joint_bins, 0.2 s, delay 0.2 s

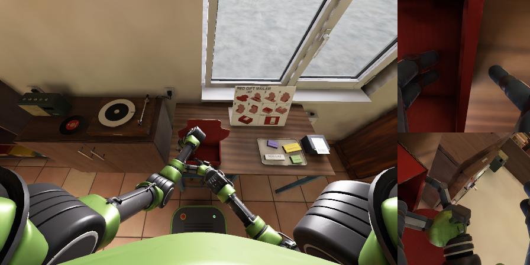R joints -38 -23 108 -20 -39 -40, 397 60 146, 47 82 -33, -51 56 65, 126, tips 0 -76 145, 12 74 147, -12 74 146. L joints -26 17 66 -37 -99 -67, 512 84 41, 0 2 -100, 4 100 2, 56, tips 0 38 146, 12 -36 147, -12 -35 147. Torso joints 714. Base. Head 0 58. Camera 101 -1 946, 53 0 -85, 0 -100 0

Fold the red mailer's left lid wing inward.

143 116 146 134 106 139 255 128 128 128 128 128 128 128 128 128 136 120 156 139 120 116 192 128 128 128 128 128 128 128 128 128 128 128 128 128 128 128
